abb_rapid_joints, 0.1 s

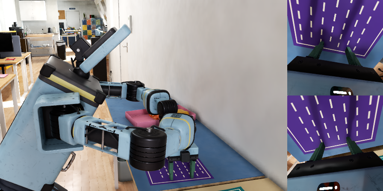R joints 123 55 -97 111 87 -84 -29, 483 -270 13, -1 -2 -100, 100 -6 -1, 70. L joints 117 1 -90 82 85 -89 -13, 490 -70 13, 0 -1 -100, -100 6 0, 70. Torso joints 329. Base. Camera 129 -1171 589, 22 94 -26, 97 -23 -1
T_ROB_R: MoveAbsJ [122.6,54.6,-97.3,111.5,87.5,-84.3,-29.3], vmax, fine, tool0;
T_ROB_R: g_MoveTo 70.2;
T_ROB_L: MoveAbsJ [116.7,1.4,-89.8,81.6,84.5,-88.5,-13.0], vmax, fine, tool0;
T_ROB_L: g_MoveTo 70.1;
Set_torso [328.6];
Set_base [0.0,0.0,0.0];

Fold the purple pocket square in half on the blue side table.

T_ROB_R: MoveAbsJ [122.2,54.5,-97.5,111.3,87.2,-84.0,-29.4], vmax, fine, tool0;
T_ROB_L: MoveAbsJ [116.3,1.3,-90.1,81.3,84.3,-88.2,-13.2], vmax, fine, tool0;
Set_base [0.0,0.1,0.0];
